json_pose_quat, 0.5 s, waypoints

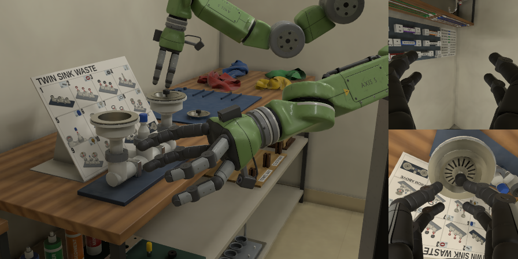R 518 -357 233, 25 -7 -97, 27 96 0, 29, tips 18 -22 147, 18 22 147, -18 22 146, -18 -22 146. L 692 316 246, 96 9 -26, -9 100 0, 104, tips 18 60 147, 18 -60 147, -18 -60 147, -18 60 147. Base. Camera 836 884 492, -30 -90 -31, -95 32 0
{"right": {"position": [0.518, -0.357, 0.233], "rotation": [0.129, 0.136, 0.982, -0.019], "gripper": 0.029, "thumb": [0.018, -0.022, 0.147], "index": [0.018, 0.022, 0.147], "middle": [-0.018, 0.022, 0.146], "ring": [-0.018, -0.022, 0.146]}, "left": {"position": [0.692, 0.316, 0.246], "rotation": [0.608, -0.036, 0.793, 0.026], "gripper": 0.104, "thumb": [0.018, 0.060, 0.147], "index": [0.018, -0.060, 0.147], "middle": [-0.018, -0.060, 0.147], "ring": [-0.018, 0.060, 0.147]}, "base": [0.000, 0.000, 0.000]}

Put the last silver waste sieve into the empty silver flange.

{"right": {"position": [0.457, -0.452, 0.231], "rotation": [0.125, 0.260, 0.957, -0.037], "gripper": 0.030, "thumb": [0.018, -0.023, 0.147], "index": [0.018, 0.023, 0.147]}, "left": {"rotation": [0.608, -0.035, 0.792, 0.027], "thumb": [0.018, 0.059, 0.147], "middle": [-0.018, -0.059, 0.147], "ring": [-0.018, 0.059, 0.147]}}
